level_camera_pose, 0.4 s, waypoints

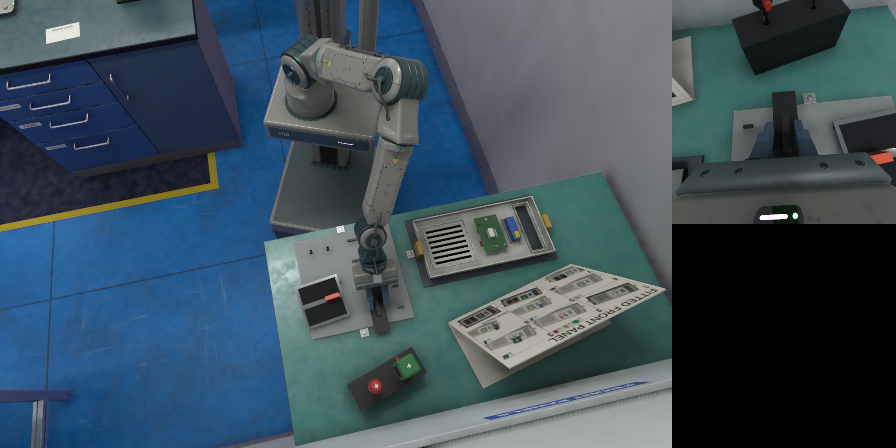R 83 1134 227, 12 79 -61, -98 0 -19, 29. Base. Camera 1176, -3 93 37, 100 3 0
R521784307512579439402500481029 B500500500

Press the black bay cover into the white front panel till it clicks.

R521786307512579439402500481029
